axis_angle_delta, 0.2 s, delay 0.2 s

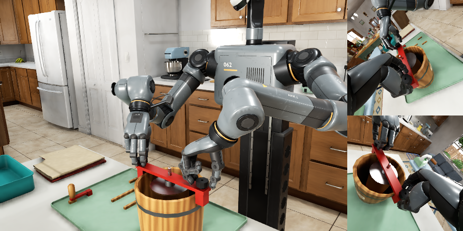R 597 -77 234, 0 0 -100, 85 53 0, 38, tips 17 20 124, 26 74 125, 6 75 125, -13 42 61. L 605 144 236, 0 -1 -100, -6 100 -1, 37, tips 17 -20 124, 26 -74 125, 6 -73 124, -13 -41 62. Camera 1134 517 576, -73 -63 -26, -65 76 -3

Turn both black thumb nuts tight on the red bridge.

right position: -0.1 0.0 0.0; rotation: 0.00 0.00 1.00 27.1; gripper: 3.7; thumb: 0.0 0.0 0.0; index: 0.1 0.1 0.0; middle: 0.0 -0.2 0.0; ring: 0.0 -0.1 0.5
left position: 0.1 0.1 0.0; rotation: 0.02 0.01 1.00 28.2; gripper: 3.6; thumb: 0.0 0.0 0.0; index: 0.0 -0.1 0.0; middle: 0.0 0.0 0.0; ring: 0.0 0.1 0.3
